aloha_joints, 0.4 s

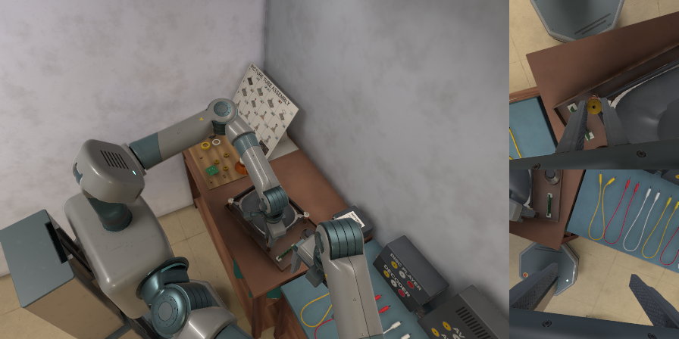R joints 124 76 -81 129 -55 115 -118, 348 -400 379, 0 0 -100, 0 -100 0, 128. L joints 98 -1 -106 103 95 -73 -96, 459 -126 93, 0 0 -100, 32 95 0, 25. Torso joints 631. Base. Camera 54 -508 1144, 42 50 -76, 78 -63 2
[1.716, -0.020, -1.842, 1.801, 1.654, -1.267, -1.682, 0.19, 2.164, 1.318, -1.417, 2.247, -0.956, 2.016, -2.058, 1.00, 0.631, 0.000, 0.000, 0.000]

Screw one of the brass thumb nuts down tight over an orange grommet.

[1.688, -0.017, -1.821, 1.796, 1.634, -1.299, -2.611, 0.12, 2.161, 1.321, -1.418, 2.251, -0.959, 2.012, -2.059, 1.00, 0.633, 0.000, 0.000, 0.000]
